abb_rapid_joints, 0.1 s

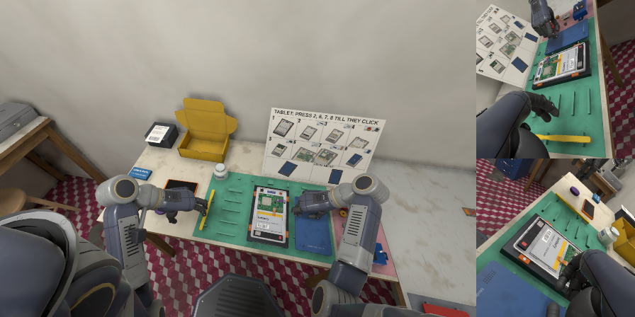R joints 1 15 15 92 35 -113 -94, 394 -174 60, 0 1 -100, -1 100 1, 8, tips 18 30 106, 18 64 108, 6 43 74, -10 40 66, -21 39 59. L joints -14 -7 43 125 46 -111 -69, 300 210 122, 0 0 -100, -49 87 -1, 78, tips 15 0 124, 24 -93 125, 6 -93 125, -10 -40 66, -21 -39 60. Torso joints 643. Base. Camera 107 13 696, 62 11 -78, 18 -98 0
T_ROB_R: MoveAbsJ [1.0,14.5,15.3,91.8,35.4,-112.8,-94.0], vmax, fine, tool0;
T_ROB_R: g_MoveTo 8.2;
T_ROB_R: Set_thumb [17.7,30.2,106.0];
T_ROB_R: Set_index [17.5,63.7,108.3];
T_ROB_R: Set_middle [6.4,43.3,74.0];
T_ROB_R: Set_ring [-10.2,40.1,65.8];
T_ROB_R: Set_little [-21.3,39.0,59.3];
T_ROB_L: MoveAbsJ [-13.9,-7.0,42.5,124.6,45.8,-110.7,-68.6], vmax, fine, tool0;
T_ROB_L: g_MoveTo 78.0;
T_ROB_L: Set_thumb [15.2,-0.3,124.2];
T_ROB_L: Set_index [23.7,-93.2,125.3];
T_ROB_L: Set_middle [6.0,-93.3,125.4];
T_ROB_L: Set_ring [-9.8,-39.9,66.0];
T_ROB_L: Set_little [-21.4,-38.7,59.8];
Set_torso [643.4];
Set_base [0.0,0.0,0.0];

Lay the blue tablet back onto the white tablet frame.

T_ROB_R: MoveAbsJ [11.3,15.2,8.7,91.5,37.1,-115.2,-95.8], vmax, fine, tool0;
T_ROB_R: g_MoveTo 8.0;
T_ROB_R: Set_thumb [17.6,30.4,106.7];
T_ROB_R: Set_index [17.3,63.3,108.2];
T_ROB_R: Set_middle [6.3,43.4,74.3];
T_ROB_R: Set_ring [-10.3,40.1,65.9];
T_ROB_R: Set_little [-20.9,39.0,59.3];
T_ROB_L: MoveAbsJ [-13.9,-7.1,42.5,124.6,45.7,-110.6,-68.5], vmax, fine, tool0;
T_ROB_L: g_MoveTo 78.4;
T_ROB_L: Set_thumb [15.4,-0.3,124.1];
T_ROB_L: Set_index [23.7,-93.1,125.2];
T_ROB_L: Set_middle [6.0,-94.0,125.3];
T_ROB_L: Set_ring [-9.8,-40.1,65.6];
T_ROB_L: Set_little [-21.2,-38.6,59.8];
Set_base [-0.2,-0.1,0.0];
